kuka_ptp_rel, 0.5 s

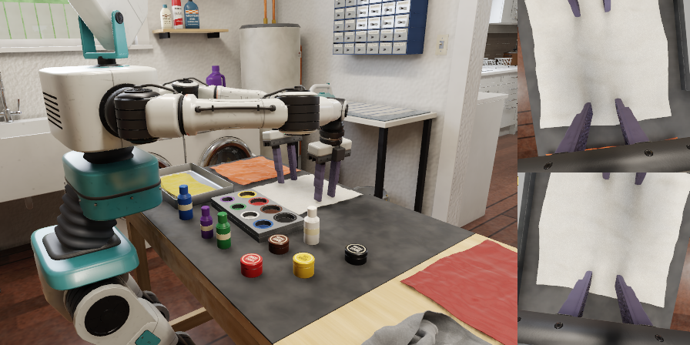R joints 89 37 -98 69 -83 79 -56, 574 -248 24, 0 10 -99, 100 -5 0, 43. L joints 87 -11 -98 29 -76 78 -55, 588 -63 24, -1 -19 -98, -100 6 0, 43. Torso joints 320. Base. Camera -216 -977 448, 57 76 -31, 79 -61 -3

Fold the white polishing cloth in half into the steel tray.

R: PTP_REL {A1 -0.54, A2 -0.17, A3 -0.08, A4 -0.15, A5 -0.24, A6 -0.53, A7 0.01}
L: PTP_REL {A1 -0.39, A2 -0.50, A3 -0.06, A4 -0.91, A5 -0.08, A6 -0.18, A7 -0.43}
